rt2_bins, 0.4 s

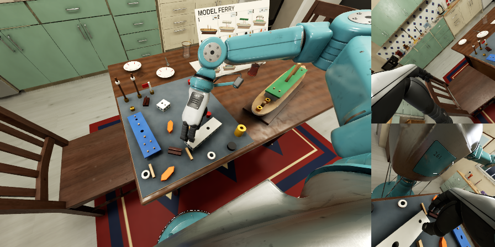R 393 -153 79, -4 1 -100, -57 82 3, 34, tips 15 22 125, 24 72 125, 6 71 125. L 417 380 400, 0 0 -100, -100 0 0, 96, tips 15 12 123, 21 -106 124, 4 -106 125. Base. Head -26 54. Camera 203 -31 438, 52 -25 -81, -43 -90 0

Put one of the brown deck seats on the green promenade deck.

0 123 174 116 125 122 176 164 128 128 128 128 128 128 128 128 128 128 128 128 128 128 128 0 128 128 128 128 128 128 128 128 128 128 128 128 128 128
